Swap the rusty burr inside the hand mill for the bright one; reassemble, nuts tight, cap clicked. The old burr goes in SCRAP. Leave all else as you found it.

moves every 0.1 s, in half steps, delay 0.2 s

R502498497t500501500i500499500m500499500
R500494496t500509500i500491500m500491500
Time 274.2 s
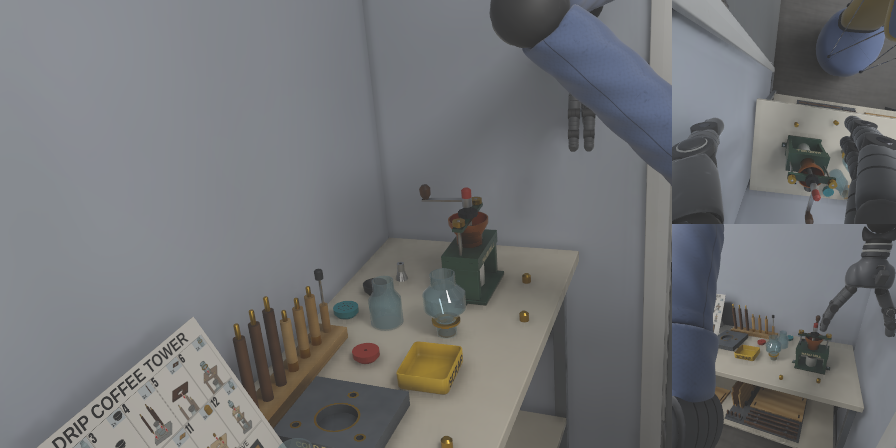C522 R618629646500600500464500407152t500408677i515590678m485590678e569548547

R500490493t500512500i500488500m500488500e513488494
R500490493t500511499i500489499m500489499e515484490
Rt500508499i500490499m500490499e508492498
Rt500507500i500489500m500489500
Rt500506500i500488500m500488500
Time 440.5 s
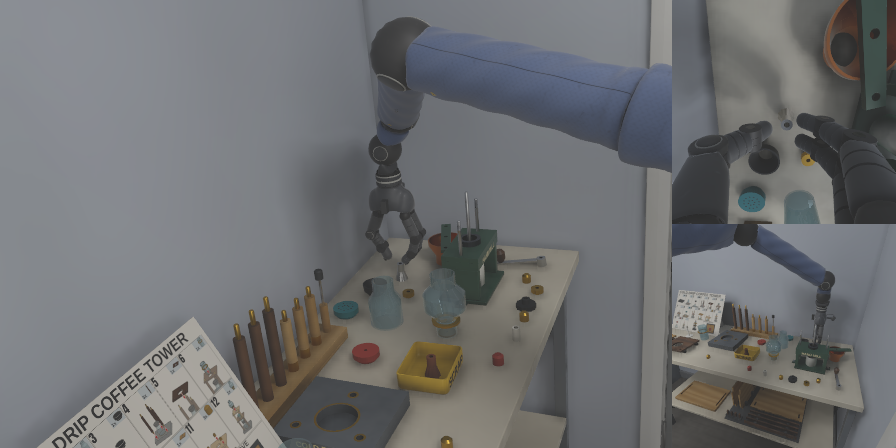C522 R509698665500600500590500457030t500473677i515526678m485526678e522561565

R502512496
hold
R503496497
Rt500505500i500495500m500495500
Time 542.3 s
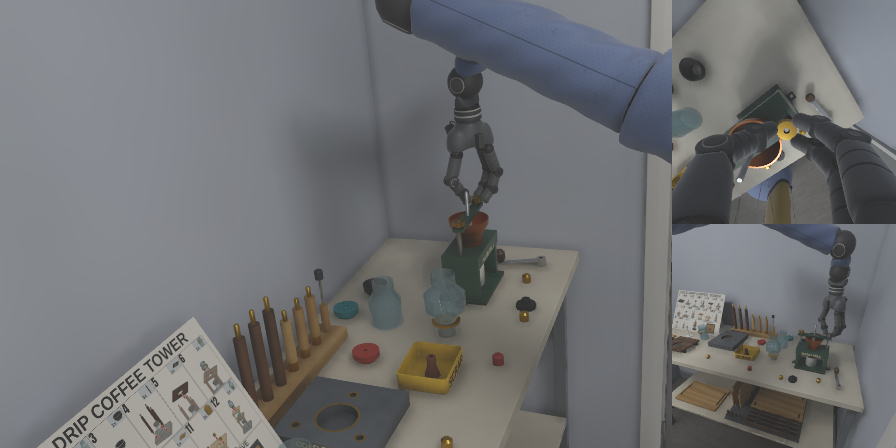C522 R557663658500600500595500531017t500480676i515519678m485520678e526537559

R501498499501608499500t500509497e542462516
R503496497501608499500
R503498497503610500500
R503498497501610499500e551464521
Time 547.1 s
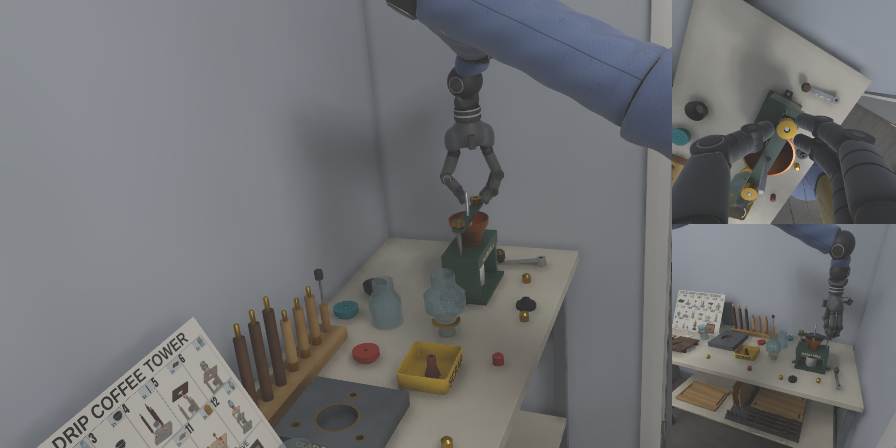C522 R557663658500600500600500507024t500477677i515523678m485523678e529532560

R502498496499404501500t500501500i500499500m500499500
R503496497499440501500t500505499i500496499m500497499
Rt500507497i500493498m500493498
Rt500508496
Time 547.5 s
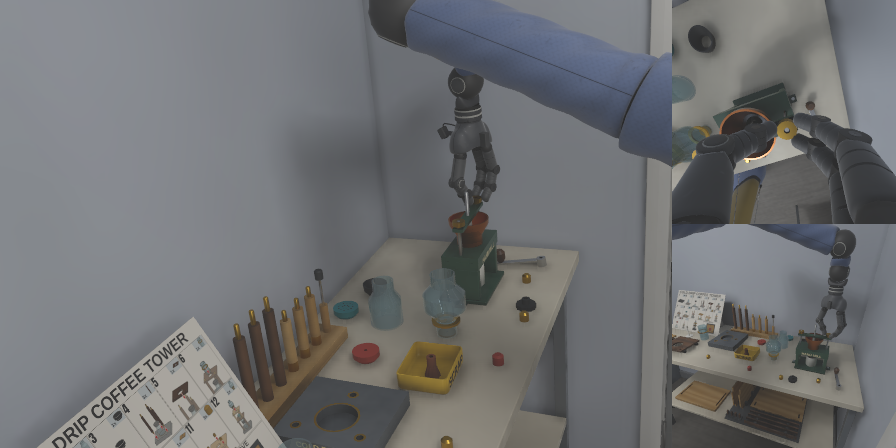C522 R557663658500600500571500570019t500479677i515521679m485521678e523542559

R501496499t500507497i500495498m500495498
R501496499500506500500
R501496499501536499500
R501496499501570499500m500495498e524472511
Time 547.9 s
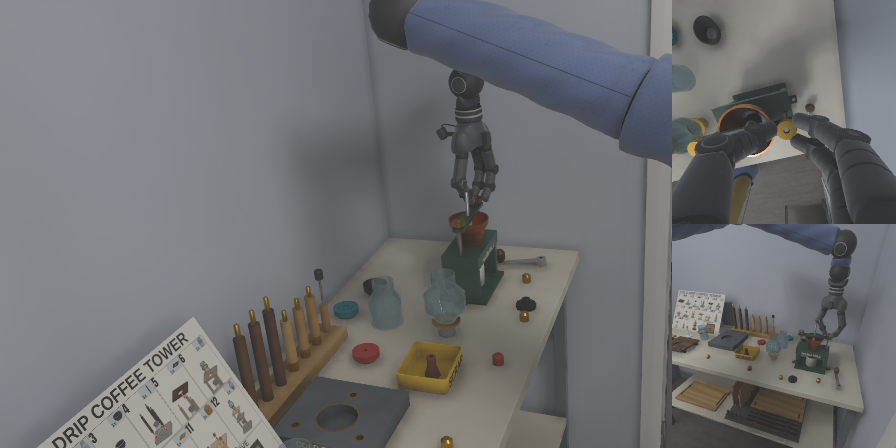C522 R557663658500600500569500572017t500480676i515519678m485520678e523543559

R501496499501592501500t500508497m500494498
R501496499501602501500t500509497i500494498m500493498
R501496499501604499500
R501498499501606499500e539462516
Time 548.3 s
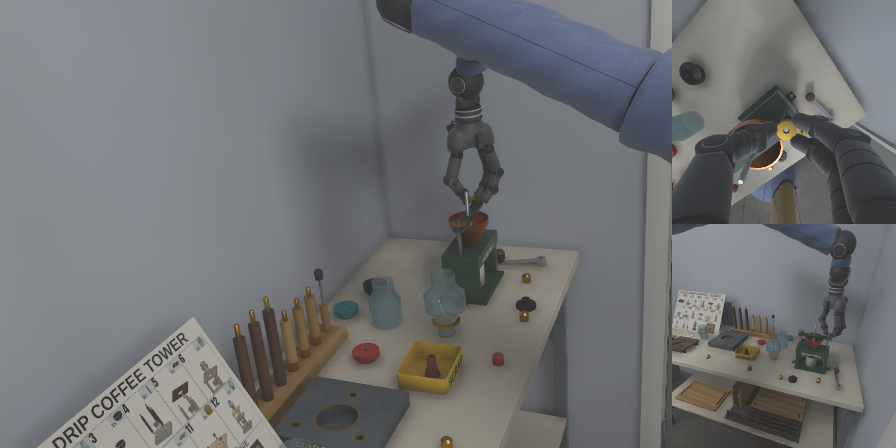C522 R557663658499600500596501527017t500480676i515519678m485520678e526537560

R503498497501606499500
R503496497501608499500
R503498497501610499500
R503498497503612500500e554462521
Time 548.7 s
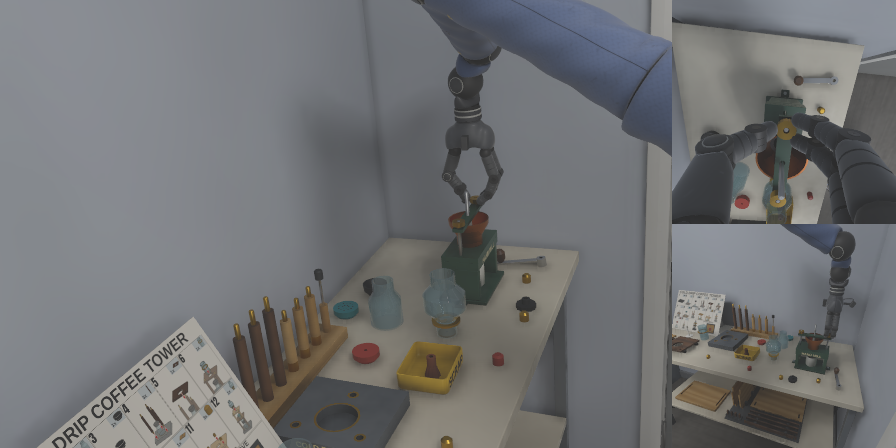C522 R557663659500600500587500451017t500480676i515519678m485519678e534527561

R503498494503608500500
R503498494500600500500t500508497i500495499m500494498
R500498494500564500500t500504499i500498500m500498500
R500498494500522500500t500500499i500501500m500501500
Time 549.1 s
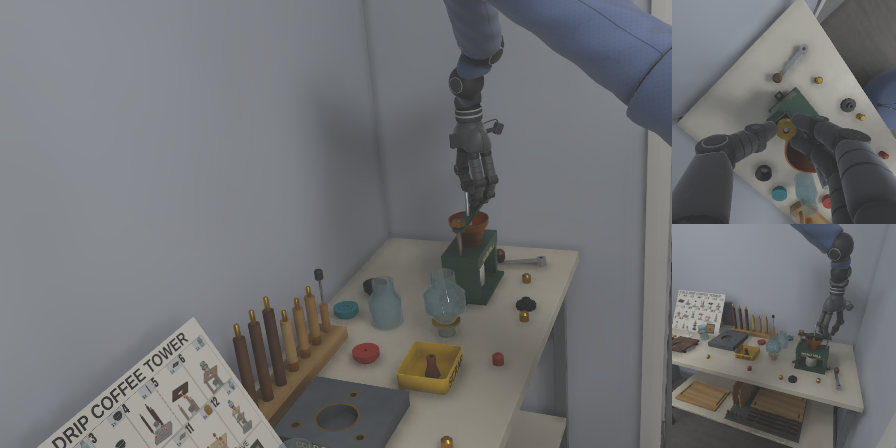C522 R558663659500600500525500403017t500480677i515519678m485519678e544517563

R499496496500474500500t500499500i500502500m500503500
R499496496500436500500t500498500i500504500m500504500
R499494496500410500500t500497500i500505500m500505500
R500494497500398500500m500503500e459550502
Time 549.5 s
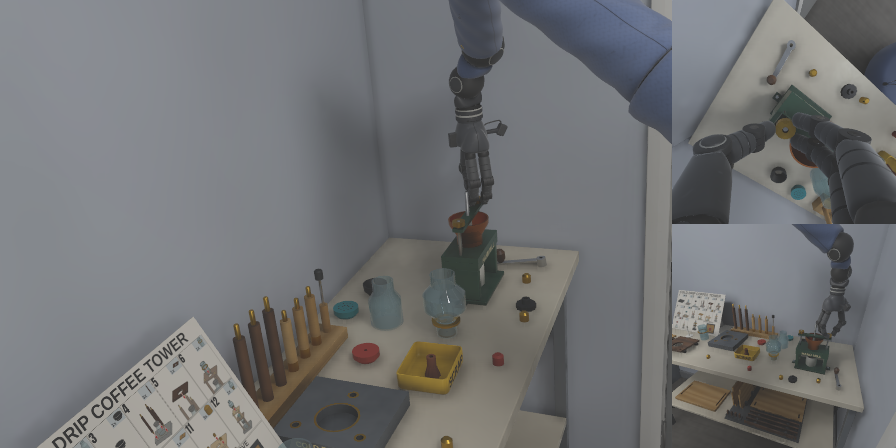C522 R557662659500600500520500402021t500477677i515520678m485520678e547515563

R500496497499392501500i500502500
R503496497499390501500t500499500
R503496497499390501500e466556504
R503496494499394501500t500502500i500499500m500499500
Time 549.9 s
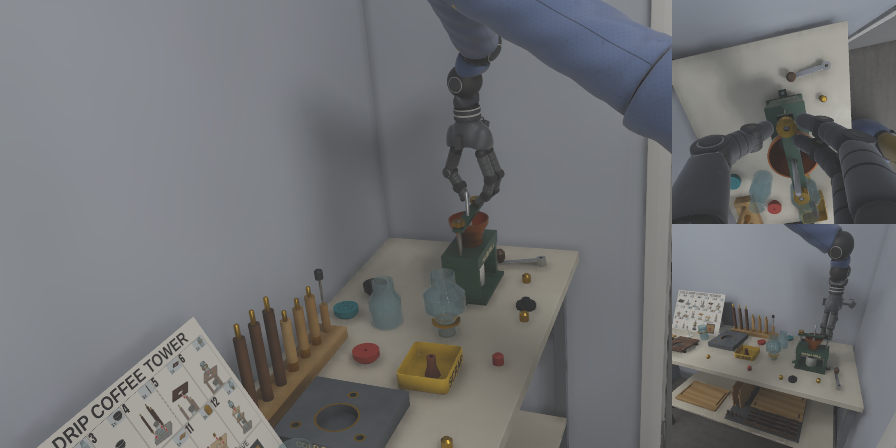C522 R557662659500600500582500443027t500474677i515524678m485524678e537523561

R503498494499396501500t500506500i500495500m500496500
R503498494499396501500e474556507
R503498497500396500500t500506500i500495500m500496500
R503498497499398501500t500501500i500499500m500496500
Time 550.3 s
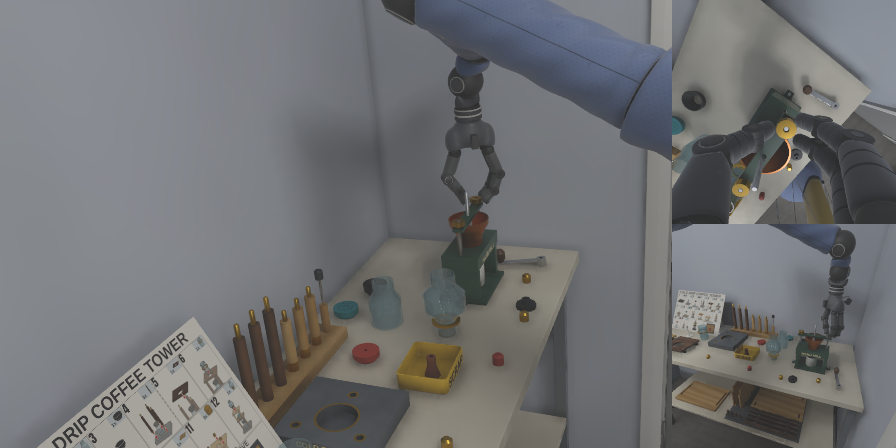C522 R557663658500600500598500518022t500478677i515522678m485522678e528534559

R503498497499426501500t500503499i500497499m500499500e494538511
Rt500507497i500495498m500496498
R503496497500518500500t500511495i500492497m500494497
R501498499500556500500t500510496i500493498
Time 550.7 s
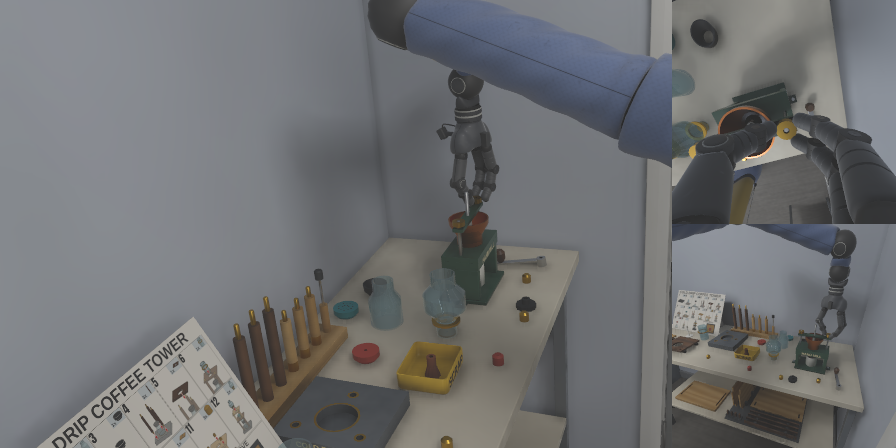C522 R557663658500600500570500572019t500479677i515520678m485520678e523543559

R501498499500582500500t500510496i500493498m500493498
R501496499501598501500t500508497i500494498e533462516
R501496499503604500500t500509497
R501498499501604499500e538460514
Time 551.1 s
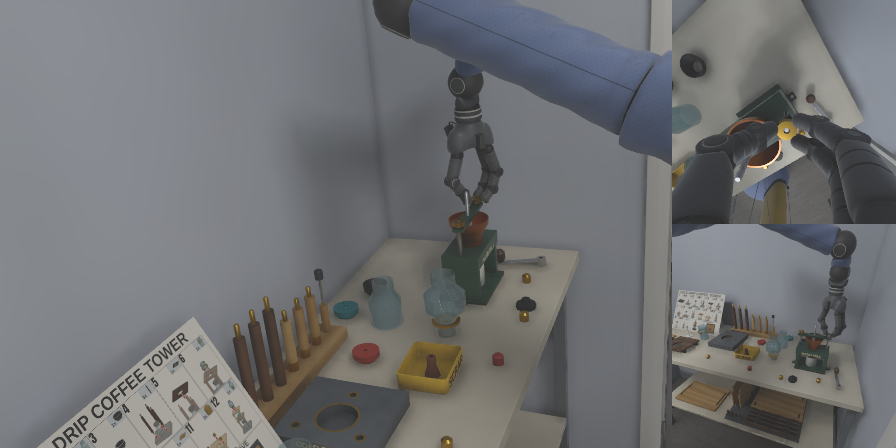C522 R557663658500600500594500535017t500481676i515519678m485520677e525539559

R503498497501606499500
R503498497500608500500
R503498497500610500500
R503498497501610499500e550462519
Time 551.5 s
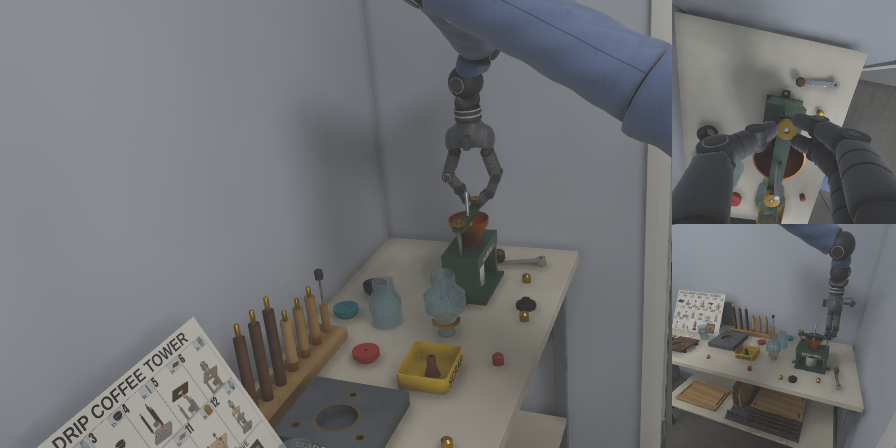C522 R557663659500600500591500458017t500480676i515519678m485520677e533528561

R503498494501608499500
R503498494501606499500
R500498494501582499500t500506498i500497499m500497499
R500498494501540499500t500501500i500499500m500499500
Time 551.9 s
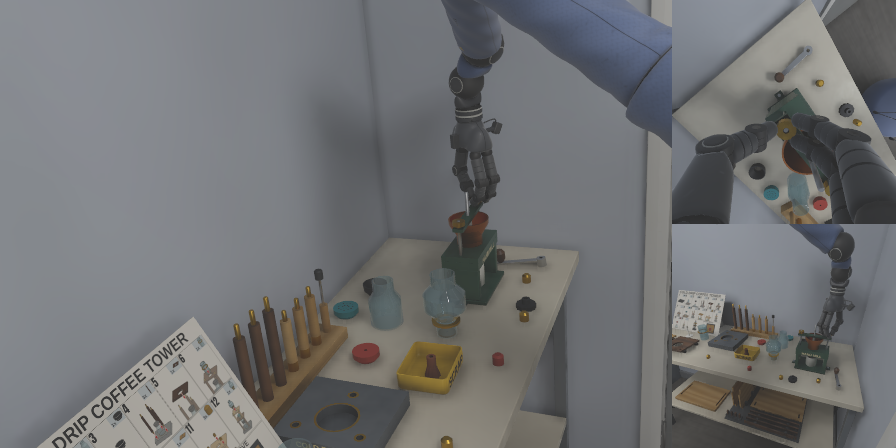C522 R558663659500600500533500406017t500480677i515519677m485519677e543518563

R499498493500492500500t500499500i500502500m500502500
R499496496500450500500t500498500i500503500m500503500
R499496496500420500500t500498499i500505500m500505500
R499494496499402501500t500498499m500503500e463548504
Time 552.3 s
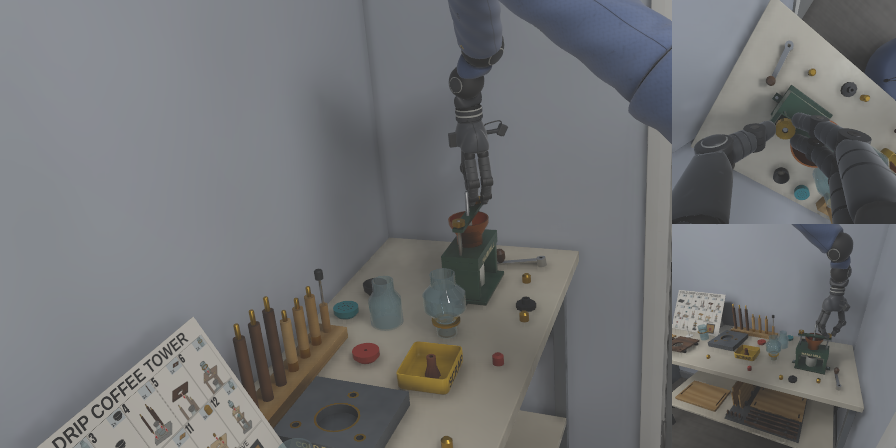C522 R558663659500600500515500401020t500477677i515520678m485520677e546515563

R500494497499392501500
R503496497499390501500t500498500e464554505
R503496497499390501500m500501500
R503496497499392501500
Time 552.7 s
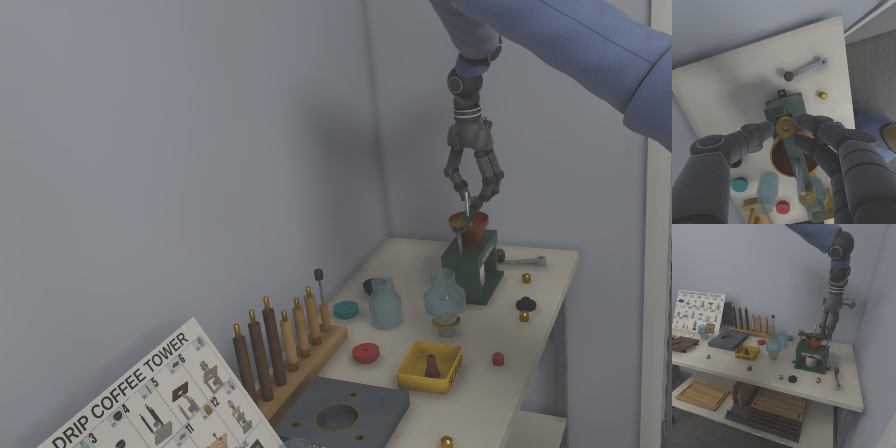C522 R557662659500600500577500437026t500475676i515524678m485523677e537523561

R502498496499394501500t500505500i500496500m500497500e473554506
R503498494500396500500t500505500
R503498494499396501500i500496500
R502498496499398501500i500496500m500497500
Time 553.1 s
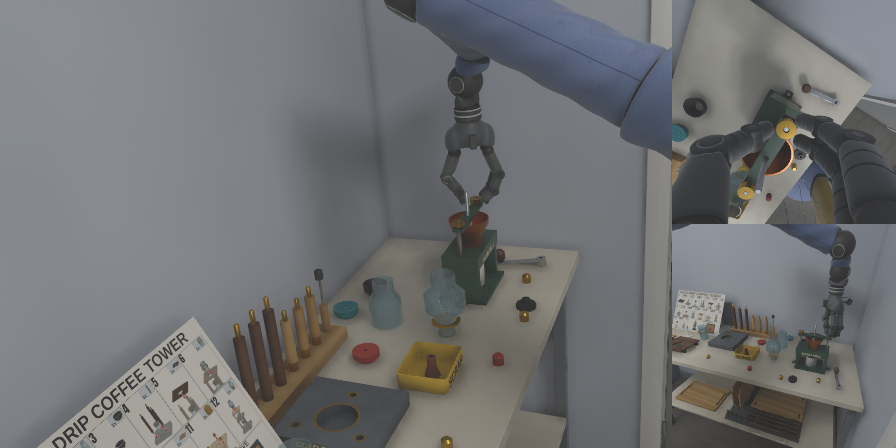C522 R557663658500600500599500511024t500477676i515523678m485523677e529533560

R503498497499412501500i500499500m500501501e488546511
R503498497500452500500t500504499i500497499m500498500
R503496497500498500500t500508497i500495498m500495498
R503496497500542500500i500496498
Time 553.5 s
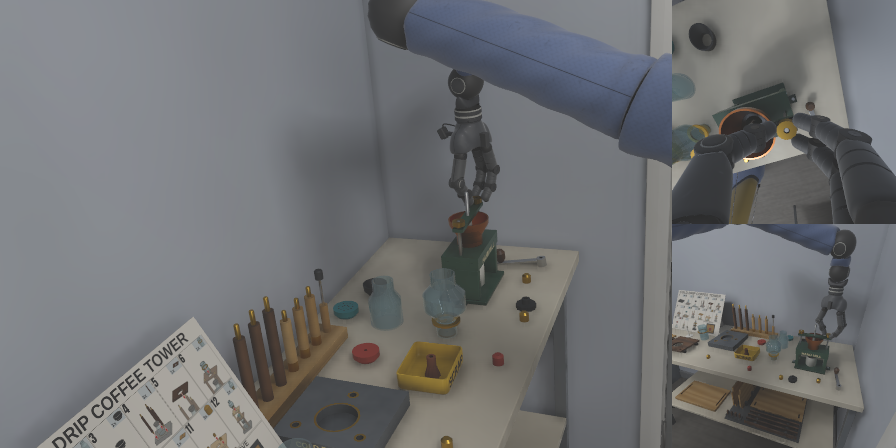C522 R557663658500600500571500571020t500479677i515521678m485521678e523543559

R503498500500574500500t500507498i500496499
R503496500501592501500i500496499m500495499e533464516
R503496500503600500500t500508498i500495499m500494499
R501496499501604499500t500509497
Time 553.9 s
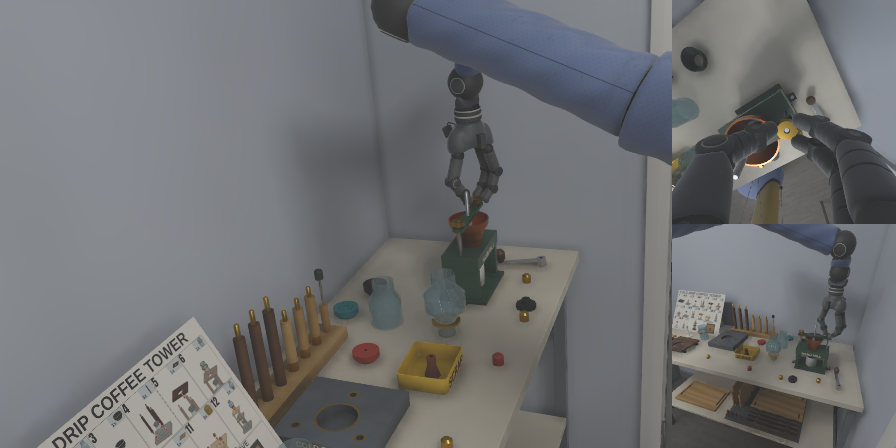C522 R557663658500600500591500541017t500480676i515519677m485520677e524540559

R501498499500606500500i500495498m500493498e540460517
R503498497500608500500
R504498496501610499500
R504498496501610499500e547462516
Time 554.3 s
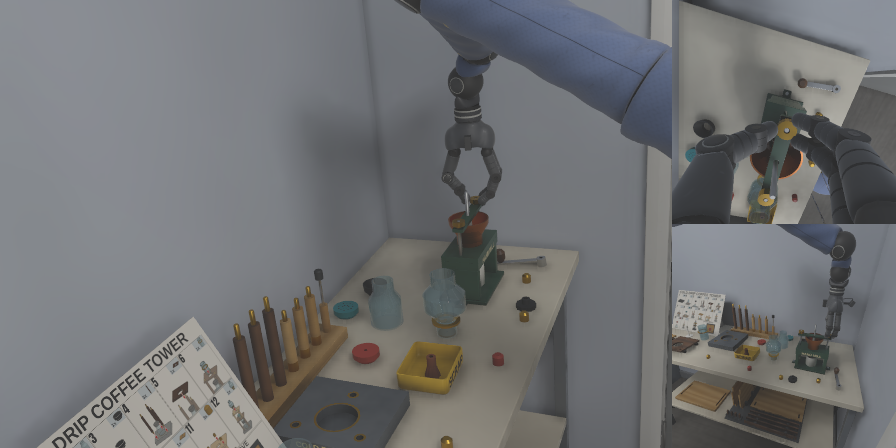C522 R557663659500600500594500466017t500480676i515519678m485520678e532530561

R503498494501610499500
R503498494501606499500
R502498496501596499500
R500498494500560500500
